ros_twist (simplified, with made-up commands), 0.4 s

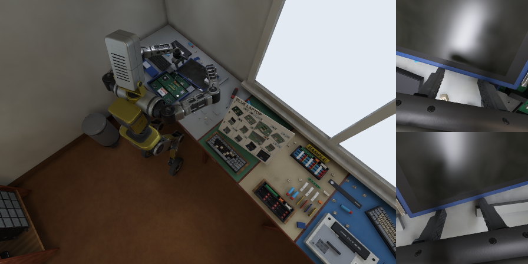R 567 -210 29, 11 -2 -99, 99 -13 12, 60. L 611 127 32, 12 1 -99, -98 13 -12, 60. Base. Camera -297 -665 1268, 34 24 -91, 54 -84 -2

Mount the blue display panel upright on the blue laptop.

right_twist: {linear: {x: 0.000, y: 0.000, z: 0.053}, angular: {x: 0.00, y: 0.00, z: 0.00}}
right_gripper: {position: 0.060}
left_twist: {linear: {x: 0.000, y: -0.002, z: 0.052}, angular: {x: 0.00, y: 0.00, z: 0.00}}
left_gripper: {position: 0.060}
cmd_vel: {linear: {x: 0.000, y: 0.000}, angular: {z: 0.000}}
